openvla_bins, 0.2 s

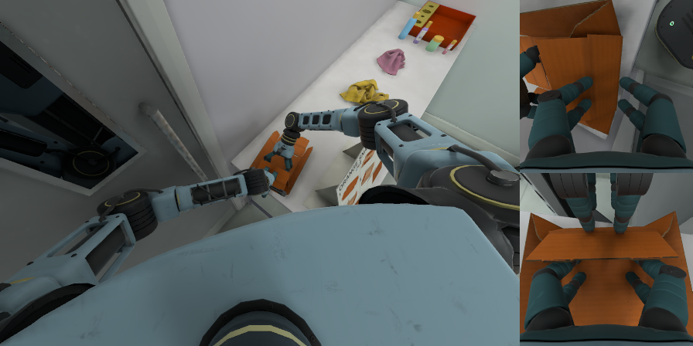R 67 -13 762, -33 81 48, -86 -47 21, 61, tips 19 -37 131, 19 40 131, -19 37 132, -19 -39 132. L 29 39 713, 19 6 98, -46 89 4, 35, tips 19 25 131, 19 -26 131, -19 -30 131, -19 26 131. Base. Head -17 66. Camera 718, 0 -41 -91

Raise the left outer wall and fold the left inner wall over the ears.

128 128 128 128 128 128 110 128 128 128 128 128 128 128 128 128 128 129 128 128 129 129 123 125 129 79 128 128 128 128 128 128 128 129 127 128 128 128 128 128 128 128 128
